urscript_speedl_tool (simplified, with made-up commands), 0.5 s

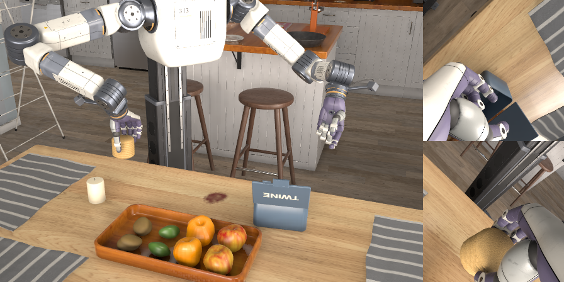R -280 608 1356, 0 100 1, 16 -1 99, 55, tips 15 11 124, 21 82 125, 4 82 125, -13 77 121, -27 80 109. L 347 545 1243, -35 25 -90, -9 -97 -23, 19, tips 15 -23 124, 15 -70 125, 7 -44 74, -10 -40 66, -21 -40 59. Base. Camera 1535, 0 40 91, 100 0 0

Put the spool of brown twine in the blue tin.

right: speedl(in_tool([-0.237, -0.048, 0.003, 0.00, 0.00, 0.71]), a=5)
right: rq_move(147)
right: set_thumb([0.000, 0.000, 0.000])
right: set_index([0.000, 0.000, 0.000])
right: set_middle([0.000, 0.000, 0.000])
right: set_ring([0.000, 0.000, 0.000])
right: set_little([0.000, 0.000, 0.000])
left: speedl(in_tool([0.000, 0.000, 0.000, 0.00, 0.00, 0.00]), a=5)
left: rq_move(205)
left: set_thumb([0.000, 0.000, 0.000])
left: set_index([0.000, 0.000, 0.000])
left: set_middle([0.000, 0.000, 0.000])
left: set_ring([0.000, 0.000, 0.000])
left: set_little([0.000, 0.000, 0.000])
set_base([0.000, 0.000, 0.000])
